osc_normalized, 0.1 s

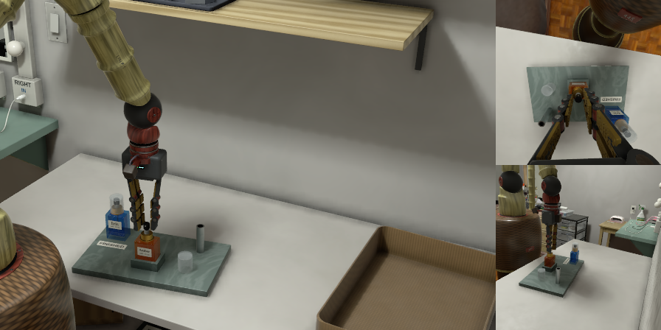R 442 -56 139, 0 0 -100, -41 91 1, 23. Camera -577 -1074 990, 73 52 -44, 59 -80 3

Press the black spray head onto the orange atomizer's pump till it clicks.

[0.000, 0.000, 0.038, 0.000, 0.000, 0.000, 1.00]
